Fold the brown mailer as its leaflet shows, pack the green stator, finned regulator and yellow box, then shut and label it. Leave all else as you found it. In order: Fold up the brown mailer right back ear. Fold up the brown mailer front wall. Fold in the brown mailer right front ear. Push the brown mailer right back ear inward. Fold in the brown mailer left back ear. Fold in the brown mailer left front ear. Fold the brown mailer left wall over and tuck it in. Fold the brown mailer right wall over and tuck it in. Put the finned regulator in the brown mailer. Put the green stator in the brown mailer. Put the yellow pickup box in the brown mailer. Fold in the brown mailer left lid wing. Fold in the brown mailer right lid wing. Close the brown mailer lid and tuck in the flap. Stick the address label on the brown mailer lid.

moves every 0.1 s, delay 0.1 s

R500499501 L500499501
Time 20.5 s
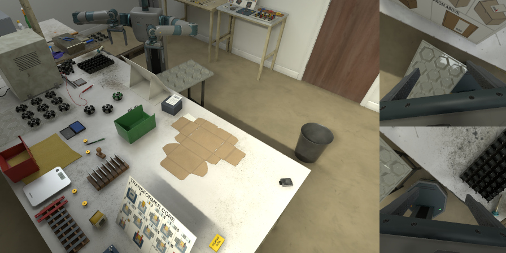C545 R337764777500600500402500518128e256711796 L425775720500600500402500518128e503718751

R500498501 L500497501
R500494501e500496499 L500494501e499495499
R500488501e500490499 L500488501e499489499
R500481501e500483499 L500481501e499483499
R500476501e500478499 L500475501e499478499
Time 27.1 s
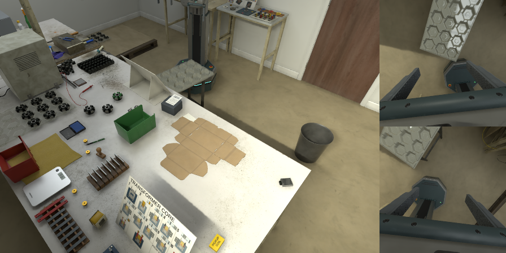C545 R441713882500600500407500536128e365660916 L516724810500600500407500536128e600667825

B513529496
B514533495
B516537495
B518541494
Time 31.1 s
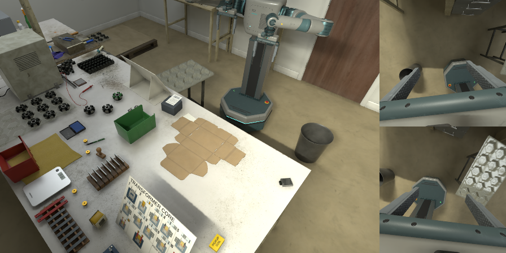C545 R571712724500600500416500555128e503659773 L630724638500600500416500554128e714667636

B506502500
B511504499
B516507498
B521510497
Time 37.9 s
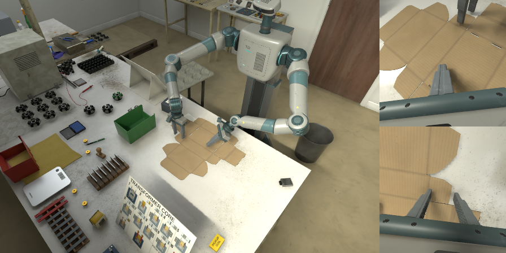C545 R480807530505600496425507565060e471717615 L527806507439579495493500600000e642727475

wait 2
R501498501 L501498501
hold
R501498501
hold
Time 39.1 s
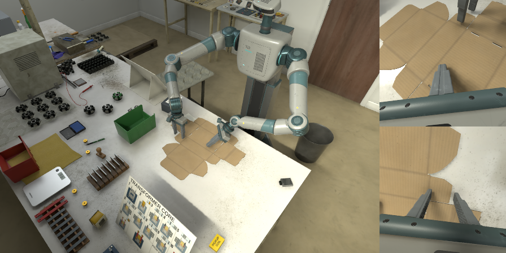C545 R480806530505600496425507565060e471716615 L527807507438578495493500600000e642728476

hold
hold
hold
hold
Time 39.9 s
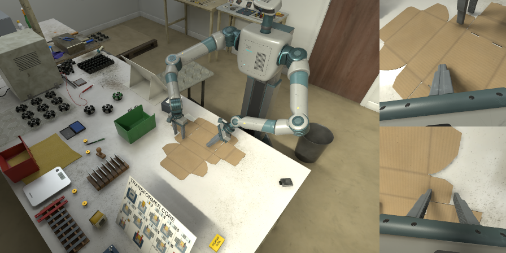C545 R481808529505600496425507565060e472718614 L527807507436577495493501600000e643729476

R504501495
R504500496 L502521503
R502497497
R502493497499499499500
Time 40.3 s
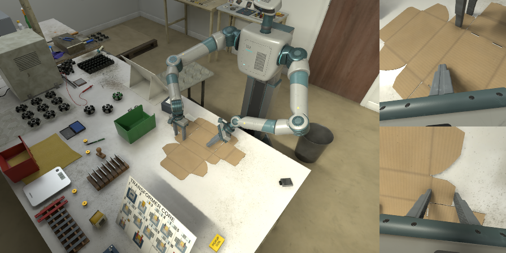C545 R482809528504600496425506566061e473718612 L527807507436577494493501600000e643730476

R503485496
R505479495
R508476492
R511476490
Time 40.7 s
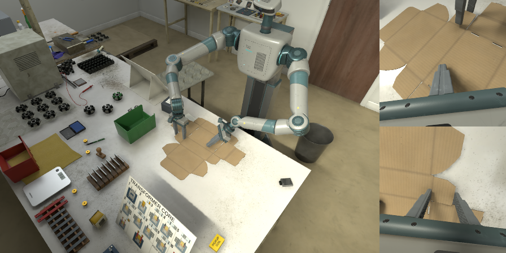C545 R482804528505600496425506565061e472715612 L527807507436577494493501600000e643730476

R514477487
R516481485499500499495
R519490483
R522498481498499499492
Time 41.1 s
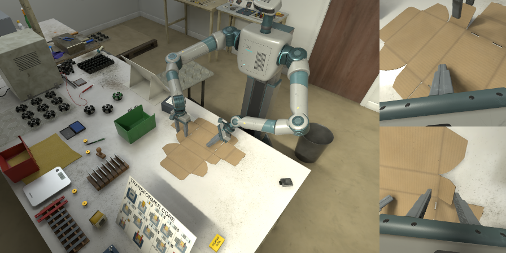C545 R486796524504600497425505566058e473712608 L527807507436577494493501600000e643730476

R524506479
R525514478499499498491
R524524479
R519533483499500498497
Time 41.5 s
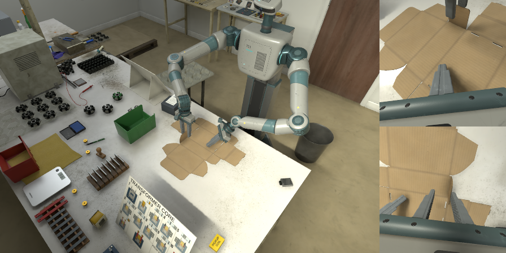C545 R495793517504600497425505565042e478712599 L527807507436577494493502600000e643730476

R512540489499500499500
R507540494
R507522494
hold
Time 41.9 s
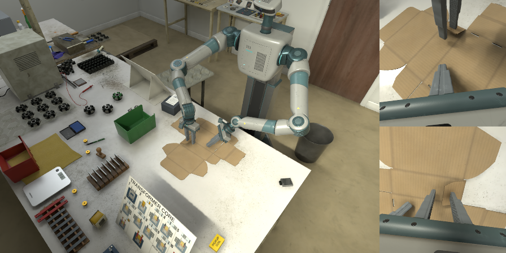C545 R500806512505600496425506565040e482719596 L527807507436577495493501600000e643730476

hold
hold
hold
R494484504500501499500e493488505
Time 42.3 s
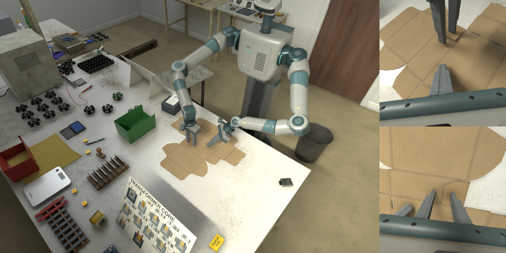C545 R501807512505600496424507565040e482719596 L527807507436577495493501600000e643730476

R490469509500503499504
R487460516500510499500
R491465522500516499506
R498475525501520499500
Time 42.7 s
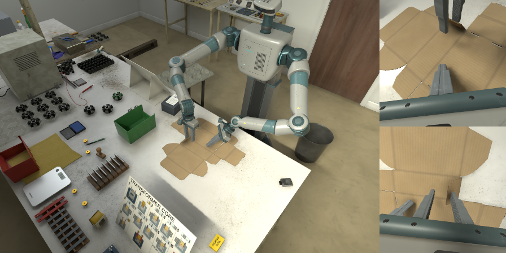C545 R498795517505600495432507573050e476712602 L527807507436577495493501600000e643730476

R506484524501522499503
R515493523501523500500
R520498522501523500503
R525502521501522500500
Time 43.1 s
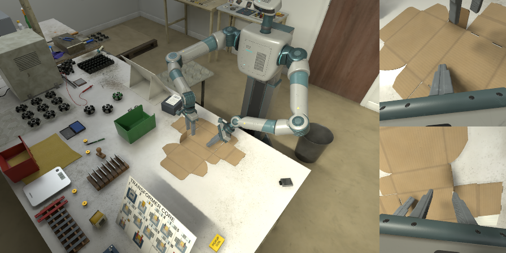C545 R501791524504600494451507587056e473710607 L527807507436577495493501600000e643730476

R525503521501522500504
R526504521501522500500
R526504522501523500503
R526504522501523501500
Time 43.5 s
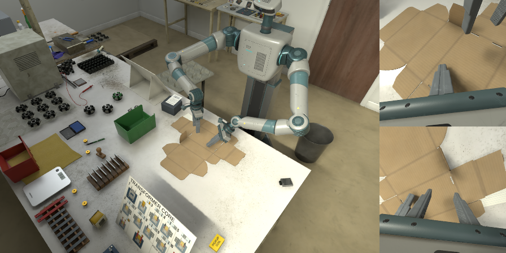C545 R510792532501600494477506597063e472712611 L527807507436577495493501600000e643730476

R526503521501523501500
R526503521501522500500
R526504521501522500507
R525506521501522500500
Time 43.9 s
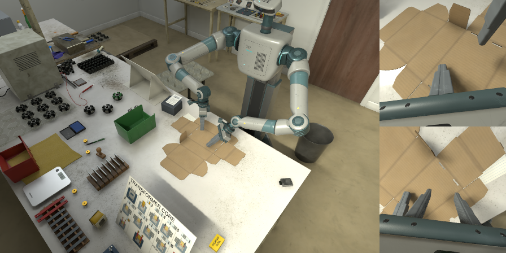C545 R521793540498600495508505600070e472716612 L527807507436577495493501600000e643730476

R524509519500523500500
R523513518500523500500
R522516516500522500500
R521519514500522499500
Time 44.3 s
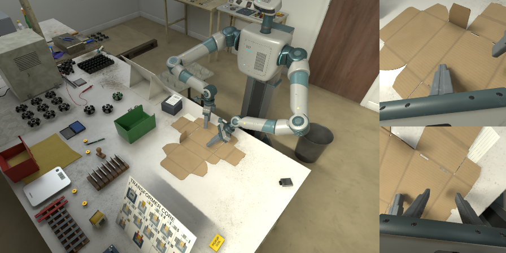C545 R529797547497600495536506593070e474722612 L527807507436577495493501600000e643730476

R520521513499522499500
R519523513499523499500
R518522512499521499500
R512515508499515499500
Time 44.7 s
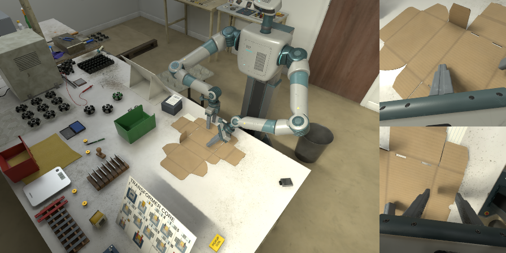C545 R536804551496600495557506582070e477729612 L527807507436577495493501600000e643730476

R506507504
hold
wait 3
R499501500
R498502500
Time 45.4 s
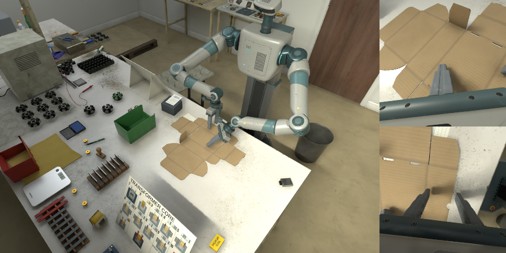C545 R538807553496600495565506576070e478734613 L527807507436577495493501600000e643730476

R497502499
hold
hold
hold
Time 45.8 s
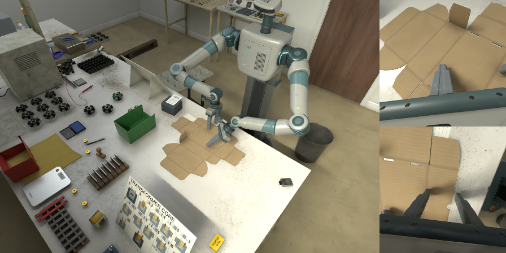C545 R538807552497600495565506576070e478734614 L527807507436577495493501600000e643730476

R498506498
R496512496
R493511492
R491506490500501500500
R490505490
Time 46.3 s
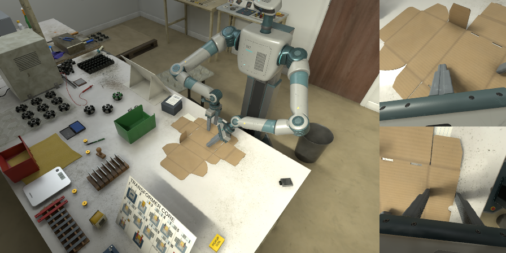C545 R537809551497600496565505576072e479734613 L527807507436577495493501600000e643730476

R491503491
R492500492
R492494492e497492498
R492485490
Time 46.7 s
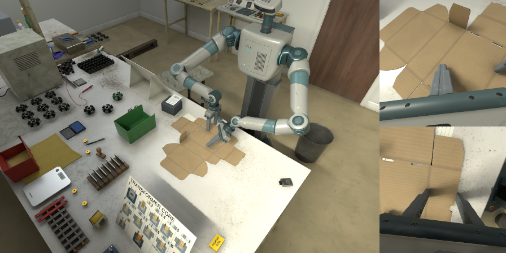C545 R536809551498600497565503576073e479734613 L527807507436577494493502600000e643730476

R492474488497501501507
R489468484497501501500
R485467480
R482471476
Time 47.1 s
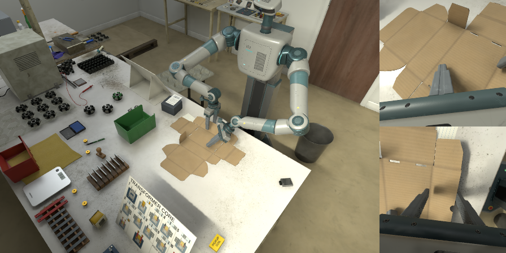C545 R534801549498600498564503576074e477727611 L527807507436577494492502600000e643730476

R479477472
R476487469
R473497467
R471508466493502504500
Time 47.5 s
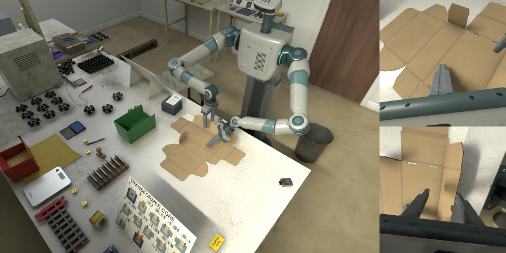C545 R529792543498600499564502577073e476722608 L527807507436577494492502600000e643730476

R469517465490502507500
R471526470489502509500
R476534477489502509500
R483536486491501507500
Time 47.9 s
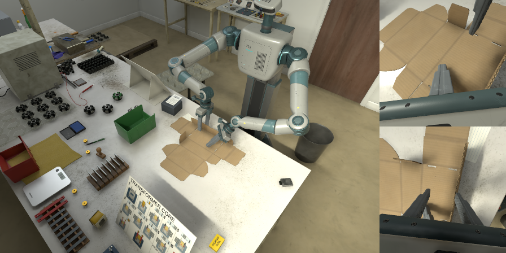C545 R518791530493599492564511576067e476720606 L527807507436577494492502600000e643730476

R491533496493501506500
R494507499
R499497508
R502490520496500503500
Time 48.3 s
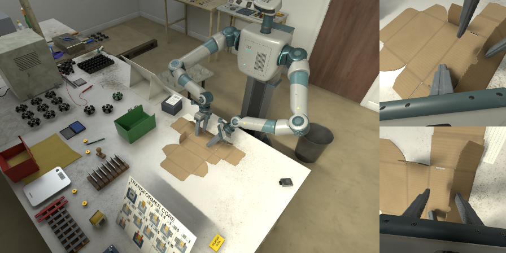C545 R516798528488598485564519574070e476724608 L527807507436576494493501600000e643730476

R504486532496500504492
R500490546495500505500
R493498554495500505487
R484506555495500504500
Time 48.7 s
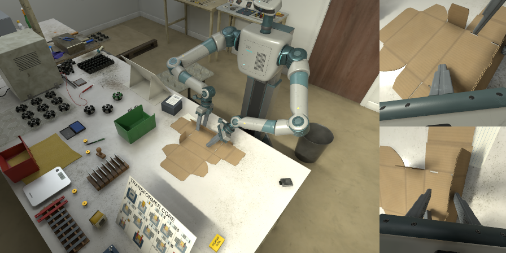C545 R517794537484597481564524573062e473723615 L527807507436577494493501600000e643730476

R478510550496500503493
R474513544497500503500e488499554
R472514536e491496547
R470512516501500498500e494492530
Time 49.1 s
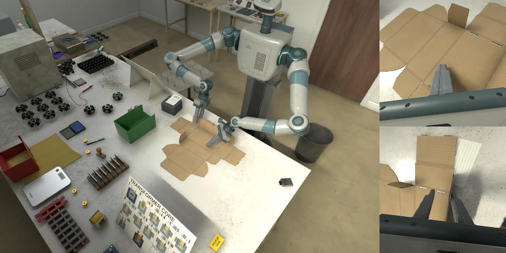C545 R510797556480595476562532572044e468724635 L527807507436577494493501600000e643730476

R470510494504500494500e495489511
R475507473505500491500
R482508463504500490500
R500501458503500490500
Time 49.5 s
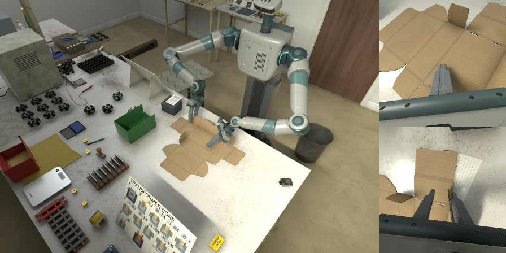C545 R500800557485597479564526573044e466720641 L527807507436577494493502600000e643730476

R518495462503500491500
R534496470505499492500
R543501479507499492500
R545508488506499494500
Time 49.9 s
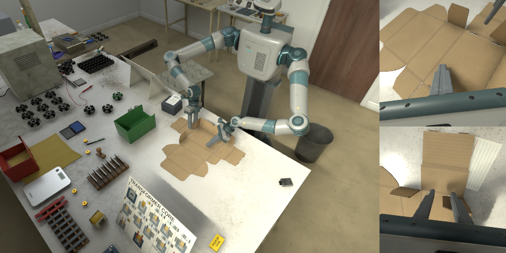C545 R506800543498599485566513574044e469721625 L527807507436577494493502600000e643730476

R541512496
R528510500
R514506501
hold
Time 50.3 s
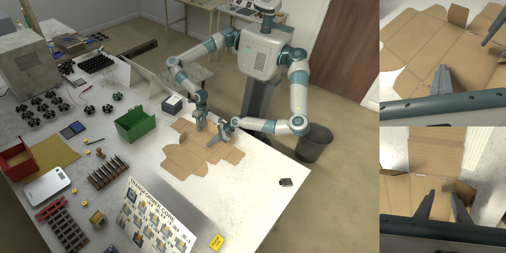C545 R519803541502599489566507575044e473725619 L527807507436577494493501600000e643730476

hold
hold
hold
R486489489500500497500
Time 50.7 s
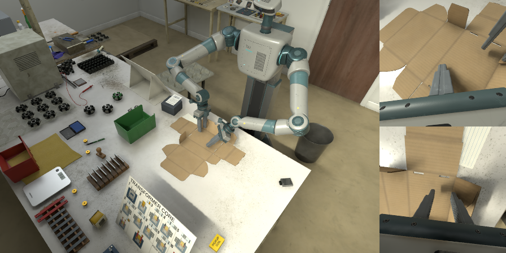C545 R519803541502599489566507575044e473725619 L527807507436577494493501600000e643730476

R473479478501500495519
R462477468501500495500
R462485465502500496533
R462492463503500497500
